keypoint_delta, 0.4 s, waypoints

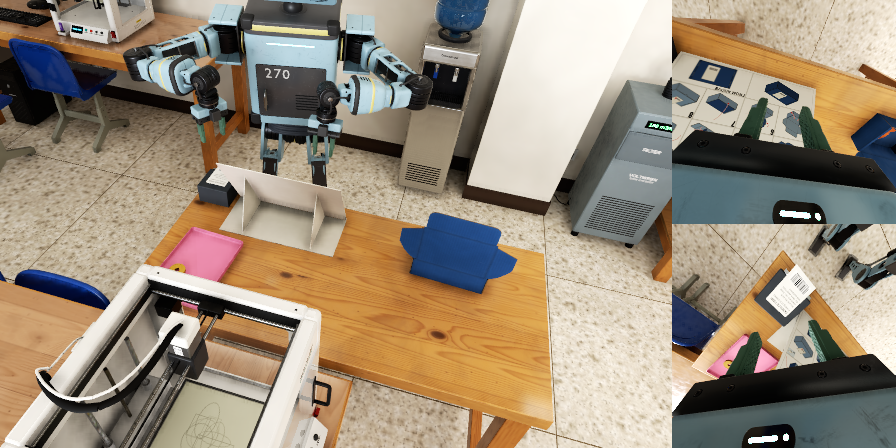R -370 948 1411, 0 100 0, 74 0 67, 66. L 12 975 1380, -4 99 -13, 97 1 -22, 45. Base. Camera 1219, 4 69 72, 100 -6 0

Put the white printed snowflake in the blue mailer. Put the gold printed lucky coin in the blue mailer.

R500500500 L500500500 B482439500
